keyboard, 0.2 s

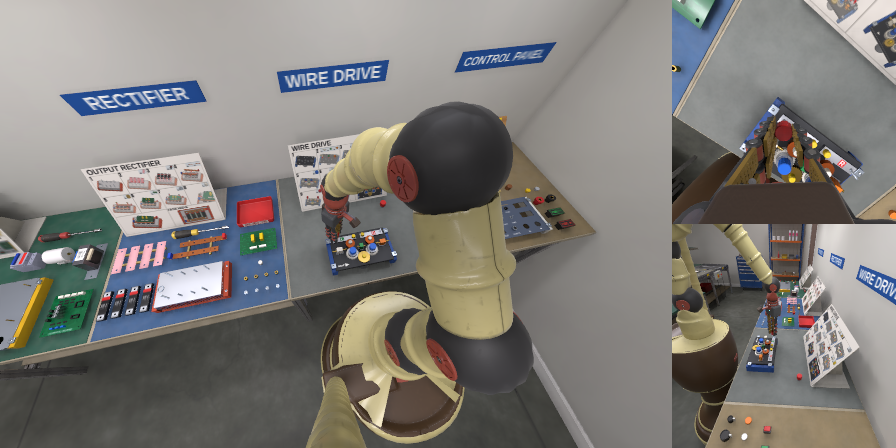R 0 760 408, 0 100 0, 61 0 79, 25. Base. Camera 1730, 0 86 51, 100 0 0

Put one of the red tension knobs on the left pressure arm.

> f4 x9
